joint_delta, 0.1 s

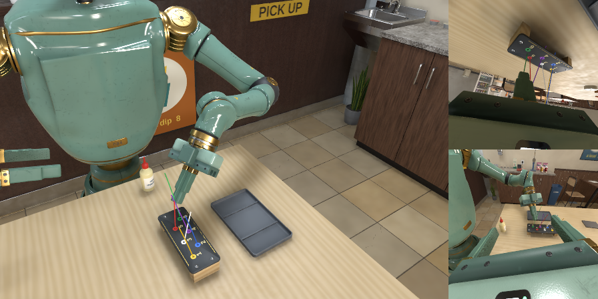R joints 45 52 -23 107 -77 87 -100, 457 -169 242, -6 96 -26, 95 13 27, 110. L joints 60 40 -57 115 84 -72 20, 510 54 102, 31 -62 -72, 89 45 0, 0. Torso joints 263. Camera 1029 -121 607, -72 40 -57, 48 88 1

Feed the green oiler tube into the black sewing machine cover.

L496501502500498506495500
